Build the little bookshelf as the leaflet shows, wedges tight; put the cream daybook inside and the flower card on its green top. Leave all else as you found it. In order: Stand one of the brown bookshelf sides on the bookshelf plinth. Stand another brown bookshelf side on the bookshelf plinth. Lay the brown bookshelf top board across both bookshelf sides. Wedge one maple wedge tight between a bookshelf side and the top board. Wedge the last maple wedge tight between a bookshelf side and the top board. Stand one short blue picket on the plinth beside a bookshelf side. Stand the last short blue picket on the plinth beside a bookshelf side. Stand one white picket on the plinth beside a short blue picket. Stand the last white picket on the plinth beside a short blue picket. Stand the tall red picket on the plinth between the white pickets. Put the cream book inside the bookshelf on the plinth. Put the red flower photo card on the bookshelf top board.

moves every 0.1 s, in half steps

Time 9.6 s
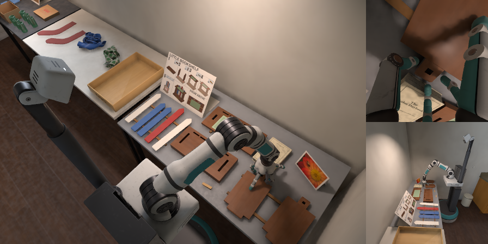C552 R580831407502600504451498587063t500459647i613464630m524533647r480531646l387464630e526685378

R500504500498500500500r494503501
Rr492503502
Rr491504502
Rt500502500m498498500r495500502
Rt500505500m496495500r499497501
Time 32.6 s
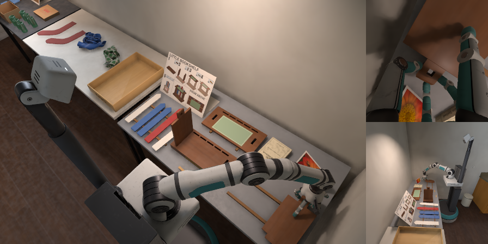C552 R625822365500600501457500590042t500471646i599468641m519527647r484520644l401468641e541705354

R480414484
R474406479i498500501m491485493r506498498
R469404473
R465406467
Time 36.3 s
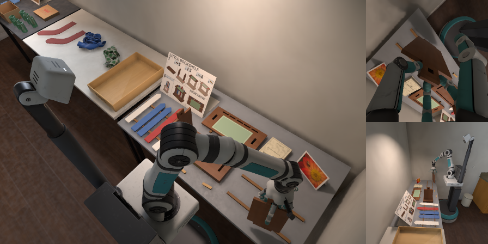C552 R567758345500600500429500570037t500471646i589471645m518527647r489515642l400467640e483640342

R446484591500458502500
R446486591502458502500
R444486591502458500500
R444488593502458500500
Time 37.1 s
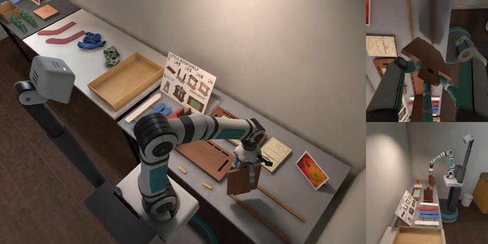C552 R544753387499600499401499513037t500471646i589471645m518527647r489515642l400467640e468637348

R446488593502458502500
R448488591502458500500
R448488591502458500500
R450490587502460502500
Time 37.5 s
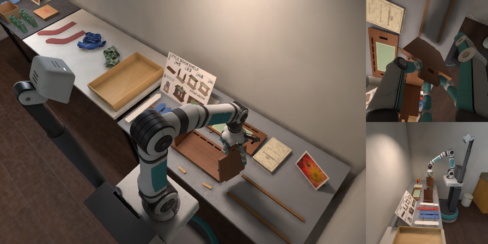C552 R532751407500600499402499481037t500471646i589471645m518527647r489515642l400467640e466637351

R454494581502464502500m492484492
R461498569502468502500
R467502559502474500500
R475504546502480500500
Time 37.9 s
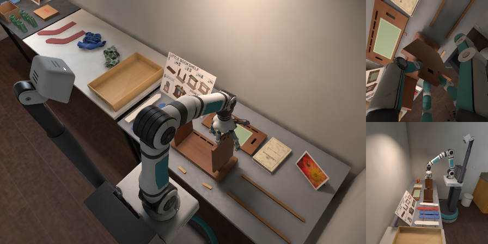C552 R524752422500600499409499459037t500471646i589471645m517527646r489515642l400467640e467638356

R481506532502484502500
R488506518500490502500
R494506510500494500500
R498504502
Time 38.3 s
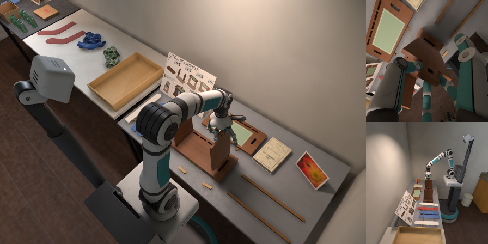C552 R522754427499600499412499452037t500471646i589471645m517527646r489515642l400467640e468638359

R498502498m494483493
hold
hold
hold
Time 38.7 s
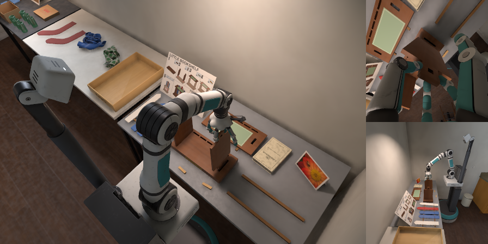C552 R521755427499600499412499452037t500471646i589471645m518527646r489515642l400467640e468638359

hold
hold
R502498492
hold
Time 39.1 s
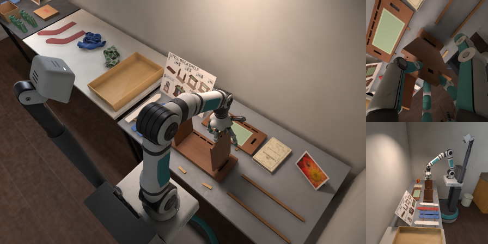C552 R522755426499600499412499452037t500471646i589471645m518527646r489515642l400467640e469638359

hold
hold
R502496496
R504498494
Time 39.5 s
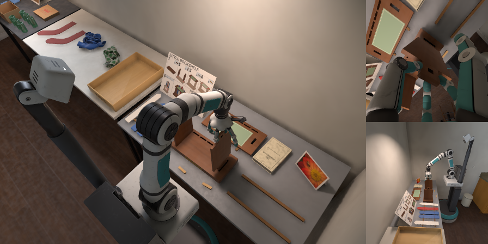C552 R522755426499600499412499452037t500471646i589471645m518527646r489515642l400467640e469638359

R504502494
R504502494
R504502494500500498500
R504502494
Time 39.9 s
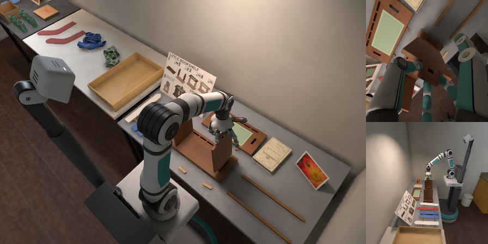C552 R523756426500600499412499453037t500471646i589471645m518527646r489515642l400467640e469639359

R504502496
R504502496
R502504496502500500500
R500506496
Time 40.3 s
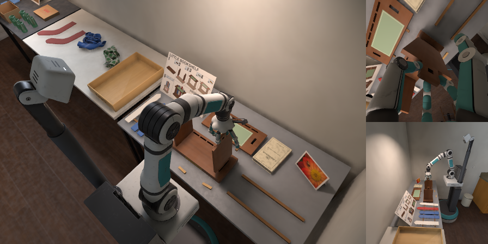C552 R524758425499600500412499453037t500471646i589471645m518527646r489515642l400467640e470639360

R500506496
R500506496
R500508496
R498510496
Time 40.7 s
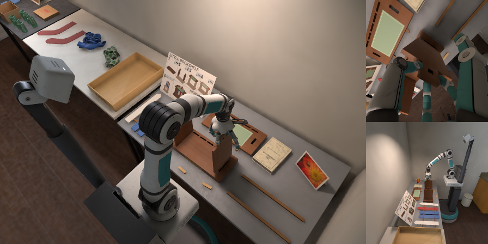C552 R524759425500600500412500453037t500471646i589471645m518527646r489515642l400467640e470639360

R498496496
hold
hold
R500496498
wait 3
R498494498
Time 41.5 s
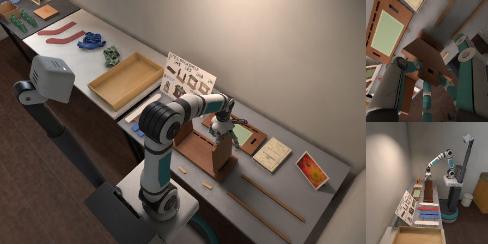C552 R524759425499600500412499453037t500471646i589471645m518527646r489515642l400467640e470639360

R496490498
R498486500
R498486498t500511496m494483492
R500490498
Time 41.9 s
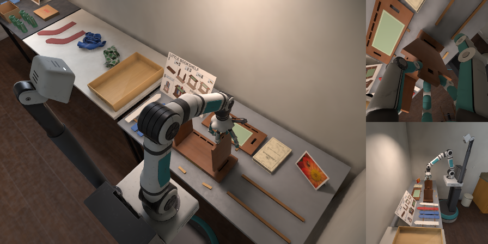C552 R523757426500600500412500453037t500471646i589471645m518527646r489515642l400467640e469639359

hold
R500496496
hold
hold
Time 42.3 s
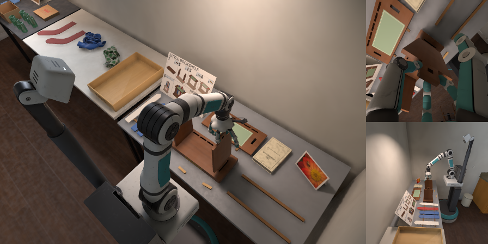C552 R523757426499600500412499453037t500470647i589471645m518526646r489515642l400467640e469639359

R500496496
R502496494
R502496494500500498500
R502496494
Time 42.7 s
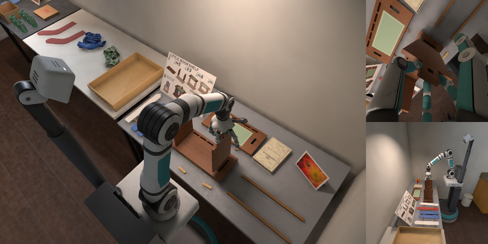C552 R523757425500600500412500453037t500470647i589471645m518526646r489515642l400467640e469638359

R502496492502500498500
R502498492
R502498494
R502500494
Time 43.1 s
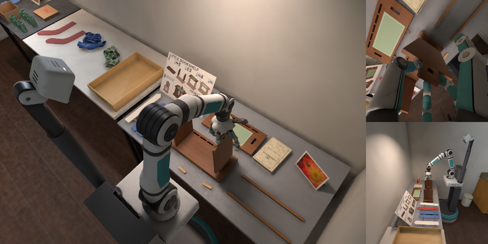C552 R524757425501600501412501453037t500470647i589471645m518526646r489515642l400467640e469638358

R502502494
R500504496
R500506496
R500508496
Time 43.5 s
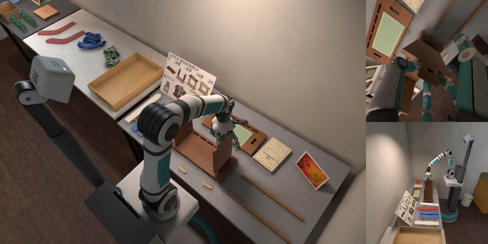C552 R524758424501600501412501453037t500470647i589471645m518526646r489515642l400467640e469639359

R500508496
R498506496
R498508496t500513494m494485494
R500496498
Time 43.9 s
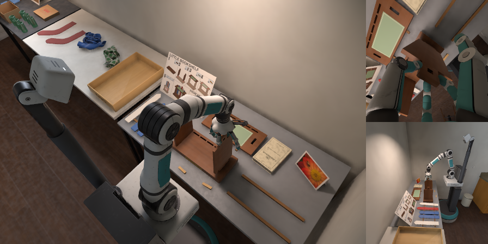C552 R524759424501600501412501453037t500470647i589471645m518525645r489515642l400467640e470639360

hold
hold
hold
R500496496
hold
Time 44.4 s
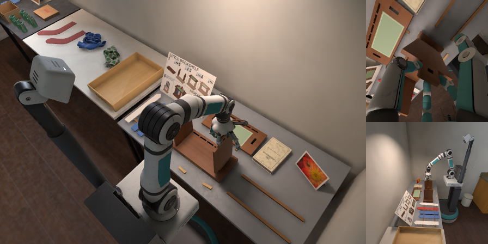C552 R524759424501600501412501453037t500470646i589471645m518526646r489515642l400467640e470639360

hold
R500494498
R498492498
R498488498
R498484498
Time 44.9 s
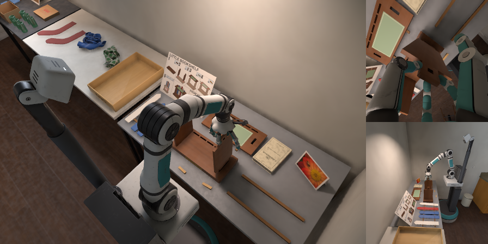C552 R524758425501600501412501453037t500470646i589471645m518526646r489515642l400467640e469639359

R500484498
R500488496
hold
hold
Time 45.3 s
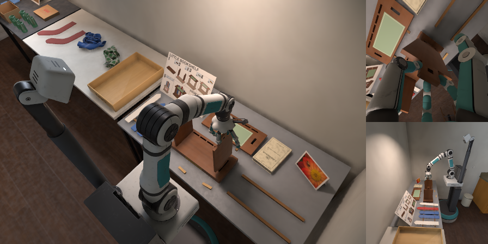C552 R524756425501600501412501453037t500470646i589471645m518526646r489515642l400467640e469638358

hold
hold
hold
hold
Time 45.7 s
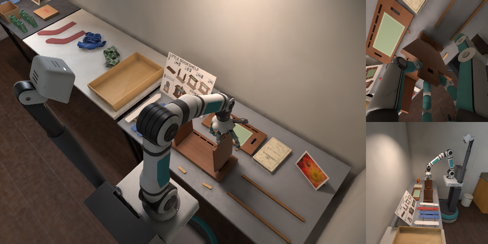C552 R524756425501600501412501453037t500470646i589471645m518526646r489515642l400467640e469638358

R500498498
hold
R500498496500502500500
R500498496
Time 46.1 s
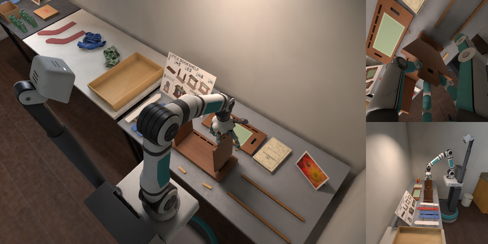C552 R524757425501600501412501453037t500470646i589471645m518526646r489515642l400467640e469638359

R500500496t501512495m492485493
R500504498
R498506498t501514495m492484493r500499500
R498506496
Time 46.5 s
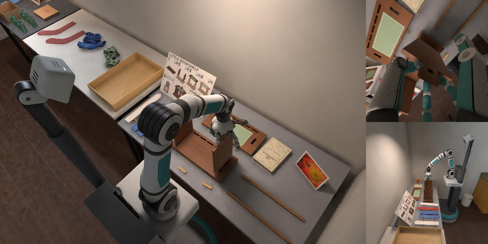C552 R524758425501600501412501453037t500471646i589471645m518527646r489515642l400467640e470639359

R500506496
R500506496
R500510496
R500496498
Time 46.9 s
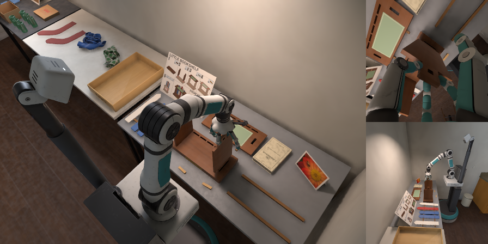C552 R524759425501600501412501453036t500471647i589471645m517527646r489514642l400467640e470639360

hold
hold
hold
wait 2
R500492496
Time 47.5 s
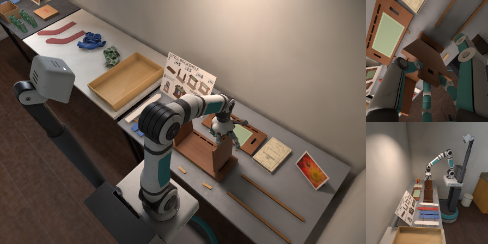C552 R524759425501600500412501453036t500471647i589471645m518527646r489514642l400467640e470639360

R500488496
R500486496
R498486496
hold
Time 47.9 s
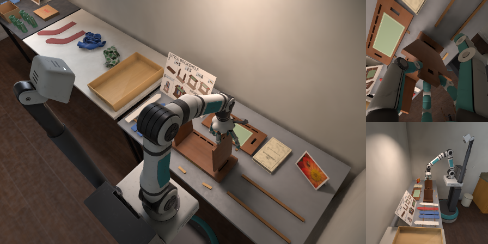C552 R524757425501600501412501453036t500471647i589471645m518527646r489514642l400467640e469638359

R500494498
hold
hold
hold
R502498496
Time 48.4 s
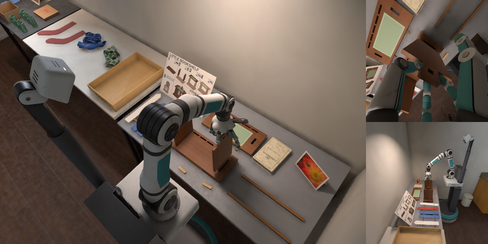C552 R524756425501600501412501453036t500471647i589471645m518527646r489514642l400467640e469638359

R504498494
R504498492500498500500
R504498492
R504498492
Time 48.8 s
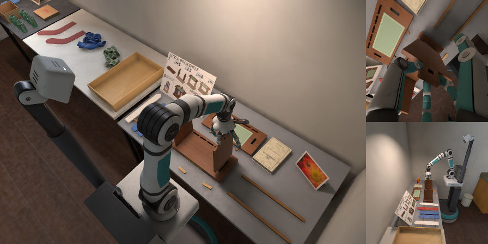C552 R525757424501600500412501452036t500471647i589471645m518527646r489514642l400467640e469638359

R504498492
R504500494
R502502494500498500500
R500504496
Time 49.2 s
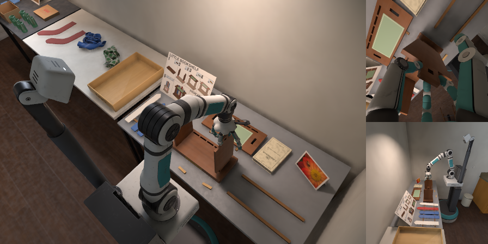C552 R526758423500600500412501452036t500471647i589471645m518527646r489514642l400467640e470639359

R500504496
R500506496
R498506496t500513494m494482493
R498508496
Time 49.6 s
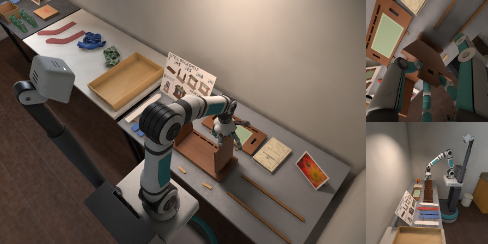C552 R526759423501600501412501452036t500471647i589471645m518527646r489514642l400467640e470639360

R500496496
hold
R500498498
hold
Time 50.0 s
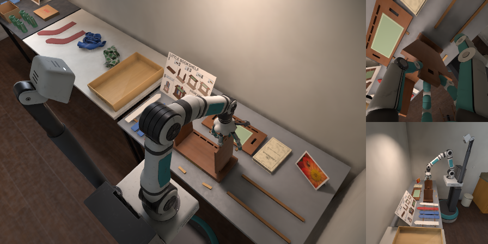C552 R526759423501600500412501452037t500471646i589471645m519527647r489514642l400467640e470639360

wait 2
R498494496
R498490498
R498486498
R500484498
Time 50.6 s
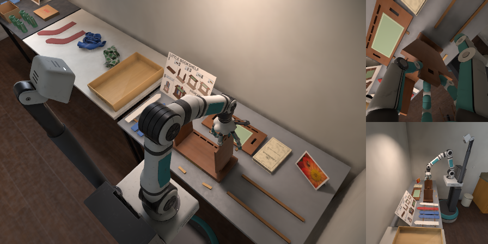C552 R526758423500600500412501452037t500471646i589471645m519527647r489514642l400467640e470639359

hold
R500494498m491482492
hold
hold
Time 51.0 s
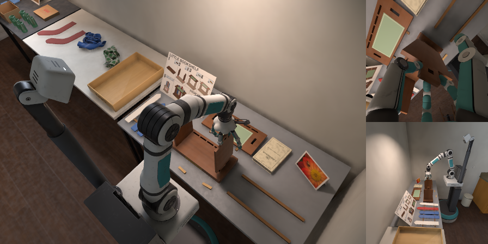C552 R526757424500600500412501452037t500471646i589471645m519527647r489514642l400467640e470638359

hold
R498496498
R496498500500502500500
R494498502
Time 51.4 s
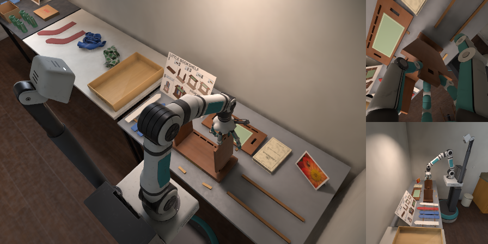C552 R525757424500600500412500452036t500471646i589471645m518527647r489514642l400467640e469638359

R494498502500502500500
R496496500500502500500
R496496500500502500500
R496498500
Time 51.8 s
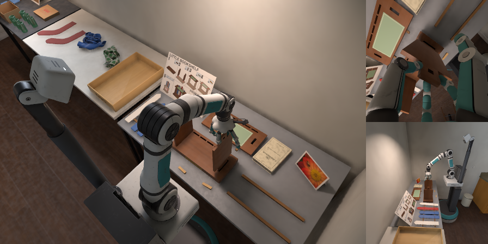C552 R524757425500600500411500454036t500471646i589471645m518527647r489514642l400467640e469639359

R496500500
R498504498
R498506498
R500506496
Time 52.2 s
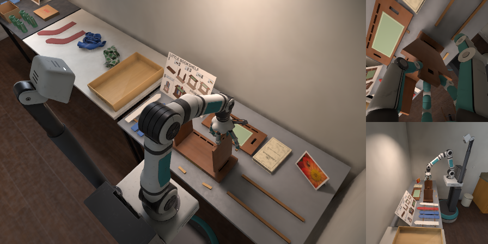C552 R524759425500600500411500454036t500471646i589471645m518527647r489514642l400467640e470639360

R500506496
R498508496
R498510496
R500496496
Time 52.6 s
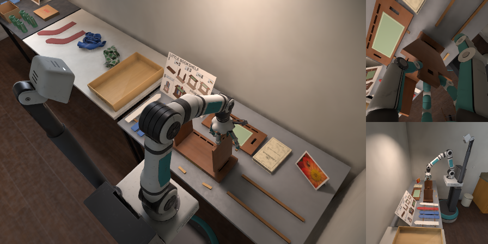C552 R524759425501600500411501454036t500471646i589471645m517527646r489514642l400467640e470639360

hold
hold
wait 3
R500494496
R500490496
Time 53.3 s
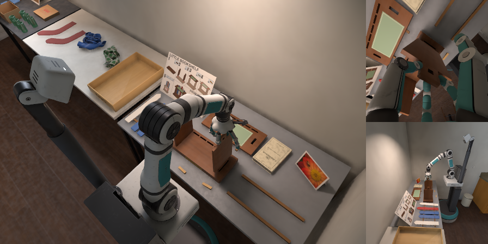C552 R524759425500600500411500454036t500471646i589471645m518527647r489514642l400467640e470639360

R500486496
R500484498
R500488498
hold
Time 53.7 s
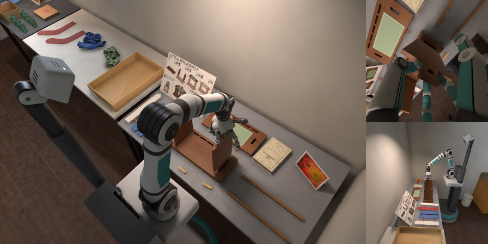C552 R524757425500600500411500454036t500471646i589471645m518527647r489514642l400467640e469639359

hold
hold
R504498494
R506498490
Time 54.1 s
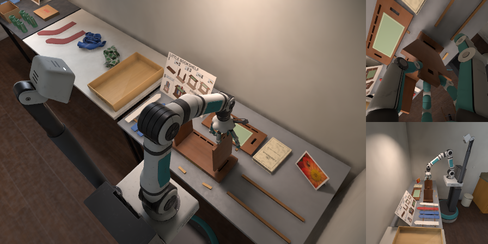C552 R525757425500600500411500454036t500471646i589471645m518527647r489514642l400467640e470639359

R508498488500498500500
R508496488
R506496488500498500500
R506498490
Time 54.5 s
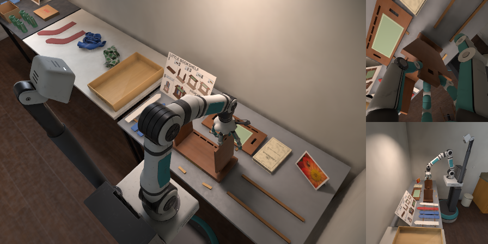C552 R526757423500600500412500452036t500471646i589471645m518527647r489514642l400467640e470639359

R504500490
R504502492
R502504494
R500506496
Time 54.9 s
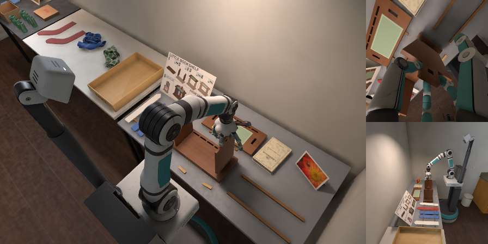C552 R527759422500600500412500452036t500471646i589471645m518527647r489514642l400467640e470639359

R500506498
R500506498
R498508496
R498510496
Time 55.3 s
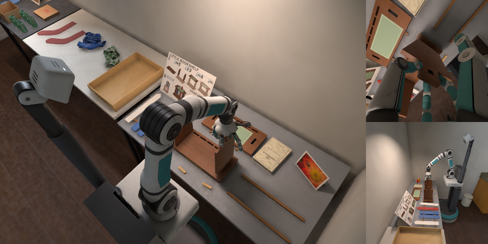C552 R527759422501600500412501452036t500471646i589471645m517527646r489514642l400467640e471639360

R500496496
Rm494483493
R500498498
Rm493482492
hold
